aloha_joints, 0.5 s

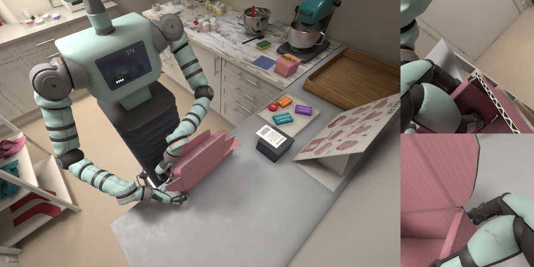R joints 11 27 -24 91 85 -49 49, 440 -94 945, -12 90 -41, 96 0 -27, 81, tips 30 -16 100, 18 87 105, 4 88 105. L joints 38 10 -55 86 73 -74 -6, 349 -105 929, 0 0 -100, -3 100 0, 3, tips 11 -24 103, 17 -40 104, 2 -41 104. Torso joints 401. Base. Camera 748 -173 1676, -50 35 -79, 64 76 -7
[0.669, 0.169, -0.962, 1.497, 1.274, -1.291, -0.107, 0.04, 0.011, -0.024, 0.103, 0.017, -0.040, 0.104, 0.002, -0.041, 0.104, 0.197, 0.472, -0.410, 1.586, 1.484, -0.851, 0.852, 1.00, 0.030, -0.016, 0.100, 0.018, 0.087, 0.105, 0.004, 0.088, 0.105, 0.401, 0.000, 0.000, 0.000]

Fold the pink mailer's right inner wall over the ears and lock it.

[0.672, 0.166, -0.964, 1.489, 1.273, -1.293, -0.107, 0.11, 0.011, -0.021, 0.103, 0.017, -0.043, 0.104, 0.001, -0.044, 0.104, 0.173, 0.447, -0.406, 1.575, 1.462, -0.803, 0.762, 0.92, 0.006, -0.003, 0.104, 0.018, 0.088, 0.105, 0.004, 0.088, 0.105, 0.401, 0.000, 0.000, 0.000]
